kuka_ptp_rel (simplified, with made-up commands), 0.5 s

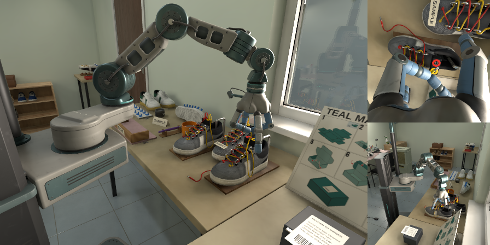R joints -8 67 42 76 1 63 -4, 460 -384 150, -1 0 -100, 56 -83 -1, 0, tips 0 -7 128, 97 0 156, 0 9 128, -98 0 156. Torso joints 592. Base. Camera -229 -583 456, 77 54 -35, 58 -82 0

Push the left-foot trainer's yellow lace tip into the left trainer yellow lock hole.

PTP_REL {A1 1.49, A2 -2.58, A3 3.94, A4 -2.02, A5 -0.25, A6 -1.97, A7 1.04}
